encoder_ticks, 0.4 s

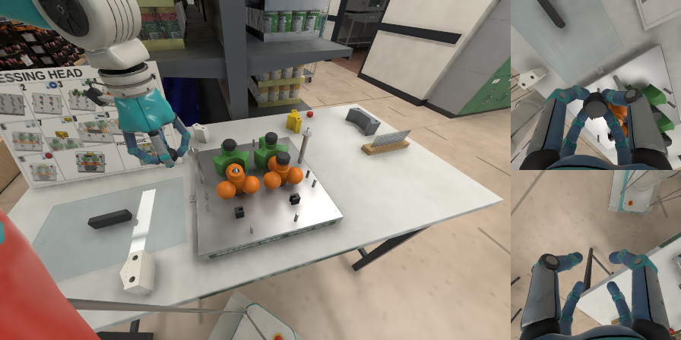R joints 41 70 -53 115 74 -83 1, 381 -340 1015, 0 1 -100, 63 78 0, 54, tips 0 -34 123, 34 0 123, 0 34 123, -34 0 123. L joints 37 77 -63 135 -117 76 127, 281 319 993, 1 0 -100, 52 85 1, 28, tips 0 20 122, 21 0 122, 0 -21 122, -21 0 122. Torso joints 621. Base. Head 30 46. Camera 145 40 1216, 60 35 -72, 50 -87 0
2513,2841,1439,3358,2886,1107,2055,54,0,-34,123,34,0,123,0,34,123,-34,0,123,2467,2921,1326,3587,720,2915,3492,28,0,20,122,21,0,122,0,-21,122,-21,0,122,621,0,0,2048,2388,2571

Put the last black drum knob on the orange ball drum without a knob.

2513,2841,1439,3359,2886,1106,2055,53,0,-33,123,33,0,123,0,33,123,-33,0,123,2592,2715,1295,3445,745,3004,3461,14,0,6,115,-2,0,110,0,1,110,1,0,110,621,0,0,2048,2388,2571
